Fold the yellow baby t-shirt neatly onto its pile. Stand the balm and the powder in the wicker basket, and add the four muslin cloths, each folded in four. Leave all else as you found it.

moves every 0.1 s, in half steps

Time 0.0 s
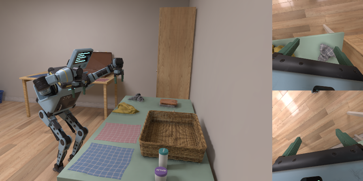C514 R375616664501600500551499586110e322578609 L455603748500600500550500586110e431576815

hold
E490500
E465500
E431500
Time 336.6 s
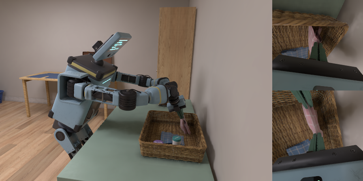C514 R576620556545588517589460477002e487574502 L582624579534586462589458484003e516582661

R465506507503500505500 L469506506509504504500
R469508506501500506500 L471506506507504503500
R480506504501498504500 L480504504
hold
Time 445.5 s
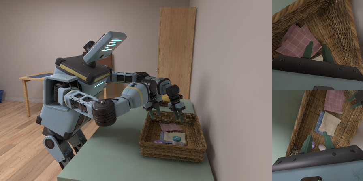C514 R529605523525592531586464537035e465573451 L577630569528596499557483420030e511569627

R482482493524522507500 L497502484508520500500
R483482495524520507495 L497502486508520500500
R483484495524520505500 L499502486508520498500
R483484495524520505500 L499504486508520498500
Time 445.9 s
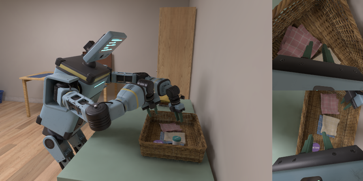C514 R525601522527586543592463517030e459575446 L576630566529596501545487411030e510570623

R485484497524522507500 L499504486508520500500
R485486499524520507495 L499506486508520500500
R485486499524520507500 L500506488506520501500
R485488499526520507500 L499508486506522501500
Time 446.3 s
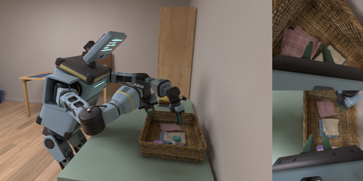C514 R522597521529579554594467496025e453577441 L576631563528596502530493405030e510570620

R486488501526520507500 L499510486508520500500
R488492500524522507495 L500512488508520500500
R488492502524522505500 L500512488508520500500
R488494502522518506500 L500512492508518500500
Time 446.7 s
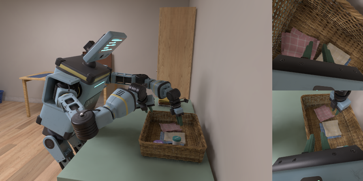C514 R519595521535570562594474476020e447580437 L576634560528596503516499401030e509571615

R492498502515512503500 L499508494504512499500
L500504498
R500500502
hold
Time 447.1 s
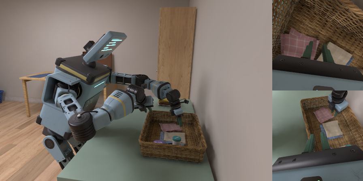C514 R518595522537567564593476471020e444582435 L576635560528596503512500401030e509572615

L502502500
L500510500
L500520498
L500526500502500500500e496506493
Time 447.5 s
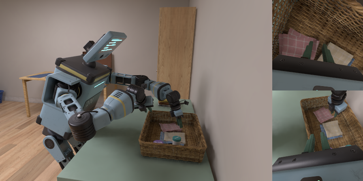C514 R518595522537567564593476472020e444582436 L576638560528596503512500401030e509573614

L498526500
L500522500
L500522500
L500518500
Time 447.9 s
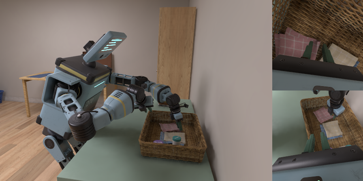C514 R518595522537567564593476472020e444582436 L576643560529596504512501401030e508575613

L500516500500502498500
L500514500
L500512500500500500500
hold
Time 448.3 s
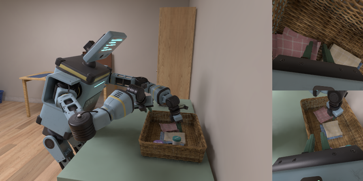C514 R518595522537567564593476472020e444582436 L576645560529596504512501401030e508577612

hold
hold
L500500500500500500491
hold
L500500500
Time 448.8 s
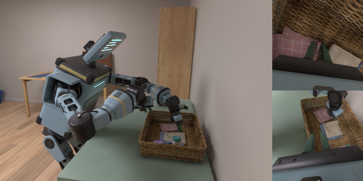C514 R518595522537567564593476472020e444582436 L576645560529596504512500401021e508577612

hold
L500500500500500500493
hold
hold
hold
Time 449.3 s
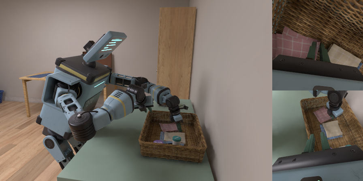C514 R518595522537567564593476472020e444582436 L576645560529596504512500401014e508577612

L500500500500500500493
L500500500500500500493
L500500500500500500504
hold
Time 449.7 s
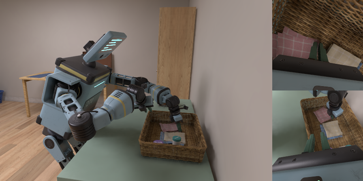C514 R518595522537567564593476472020e444582436 L576645560529596504512500401007e508577612

L500500500500500500495
hold
hold
hold
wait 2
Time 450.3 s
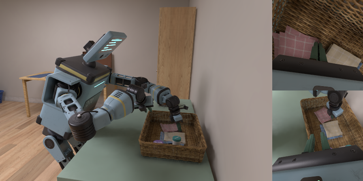C514 R518595522537567564593476472020e444582436 L576645560529596504512500401002e508577612

L497486507
R500500500502500502500 L493470514498498500500
R500498502 L491460516
R502498502502500500500 L489462517498498498500
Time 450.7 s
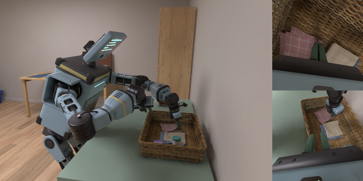C514 R518595522536567565593477471020e444582436 L575640562529596503513500401002e509574618

R502498502504498499500 L489460517498498498500
R500498502 L489458517498498500500
R501498504502500500500 L489456515498498500500e504468530
R501496504502500500500 L486456513498498500500
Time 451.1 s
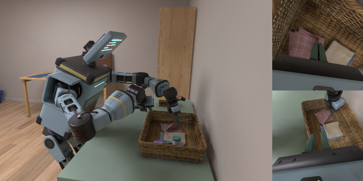C514 R519595522536565566593477472020e444582436 L572631565530595502514498401002e511568625

R501496504502500500500 L485454515498498500500
R501496504504500499500 L484452513498498500500
R499496504509504502500 L482454514496496501500
R499494504511508504500 L482450514494492499500
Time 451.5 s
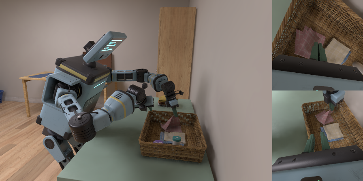C514 R519594523537563568593479470020e444583436 L569621568530595501516496401002e511563632

R497490507513510505500 L481448514494488499500
R496490509513510505500 L479446515496488499500
R496488509513510505500 L477444515496490499500e494464528
R494486509513510505500 L477442515496490499500
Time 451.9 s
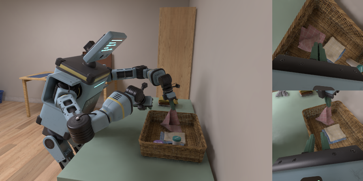C514 R518592525539558571591486461020e443584435 L564609571532595499524491403002e510557639

R492484512513510505500 L477440515494488499500
R493486514513510505500 L475442516494488499500
R493484514513510505500 L474438514494490499500
R493484514513508503500 L476440511496490499500
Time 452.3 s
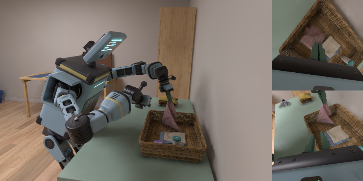C514 R516588527542552574588494454020e441584434 L559596575533594497531487406002e508551645

R493484514513508503500 L477438509496488499500
R493484514513510505500 L477440507494488499500
R495484513512512500500 L477440507494488499500e487468515
R495484515511512494500 L479438506494488499500
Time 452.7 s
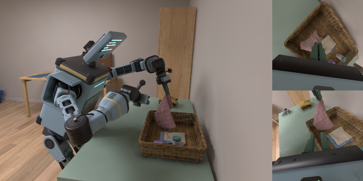C514 R515585530547546575585500447020e440585434 L554583576534594496539482410002e506545648

R493484518511512492500 L478438505494486499500
R493482518511512492500e495500497 L480440502494486499500
R494482520510512490500e498502498 L482438504494486499500
R494480520510512490500e503508504 L481436506492486502500
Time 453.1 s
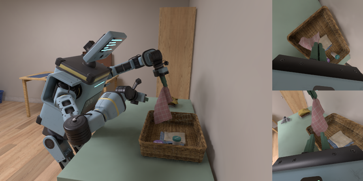C514 R514581534557537574580499440020e440585434 L549570577536593495548477415002e503538649

R492482522512512491500e506518509 L480436504492486502500
R491480524512512491500e511522512 L482436504494486499500
R491480524510512490500 L482436504494488499500
R491480524510514490500 L482436504494488499500
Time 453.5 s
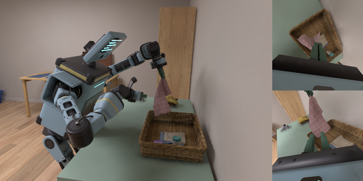C514 R512577539565527571574499433020e442590436 L545556578536593494556473422002e501532649

R491478526512512491500 L484434503494486499500e484464493
R493480524511512492500 L486438501494486499500
R495486515 L490462502
R497496507502502498500 L496488501498498500500
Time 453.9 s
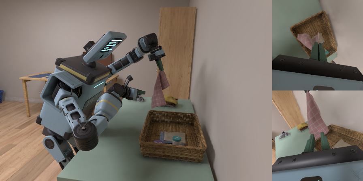C514 R510573544572518567568500427020e446596441 L542544578537593493562470428002e498526647

hold
hold
R500500498
hold
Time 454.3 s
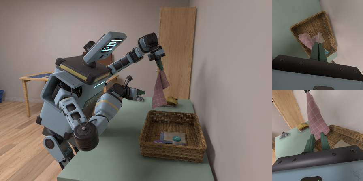C514 R510573544572518567568500427020e446596441 L542544578537593492562469428002e498526647

hold
hold
hold
hold
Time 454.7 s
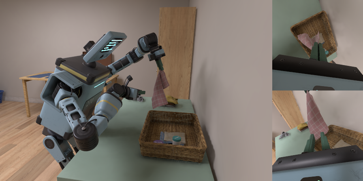C514 R510573544572518567568500427020e446596441 L542544578537593492562469428002e498526648

hold
hold
hold
hold
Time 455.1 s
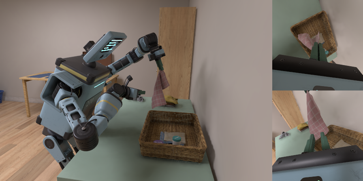C514 R510573544572518567568500427020e446596441 L542544578537593492562469428002e498526647

hold
hold
hold
hold
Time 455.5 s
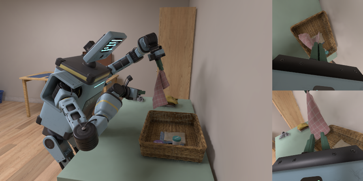C514 R510573544572518567568500427020e446596441 L542544578537593492562469428002e498526648

hold
hold
hold
hold
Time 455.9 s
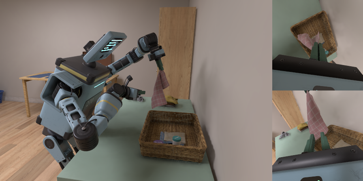C514 R510573544572518567568500427020e446596441 L542544578537593492562469428002e498526648

hold
hold
hold
hold
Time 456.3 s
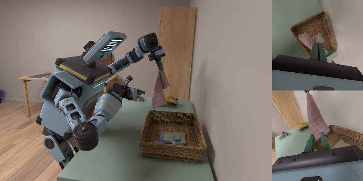C514 R510573544572518567568500427020e446596441 L542544578537593492562469428002e498526648

hold
hold
hold
hold
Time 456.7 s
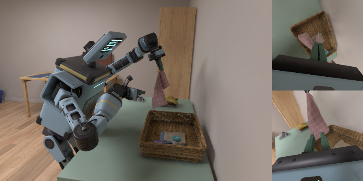C514 R510573544572518567568500427020e446596441 L542544578537593492562469428002e498526647

hold
hold
hold
B498501500
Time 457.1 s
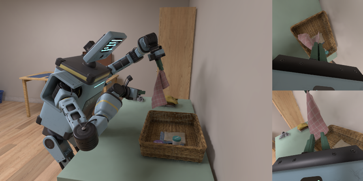C514 R510573544572518567568500427020e446596441 L542544578537593492562469428002e498526647

B492505500
B482512501
B471519501
B462526502
